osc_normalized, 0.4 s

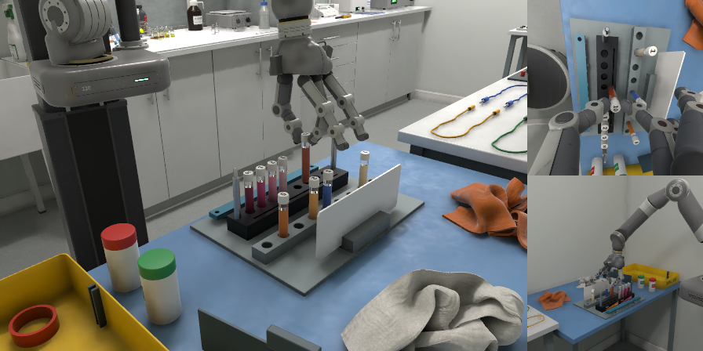R 558 259 156, 15 3 -99, 97 18 15, 13, tips 0 -19 176, 30 105 171, 0 17 178, -30 105 171. Camera 1157 -250 435, -75 51 -42, 57 82 -2

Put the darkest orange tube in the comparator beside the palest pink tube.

[-0.081, -0.032, -0.055, 0.000, 0.000, 0.000, 0.99, 0.000, 0.000, 0.000, 0.000, -0.044, 0.019, 0.000, 0.000, 0.000, 0.000, -0.044, 0.019]
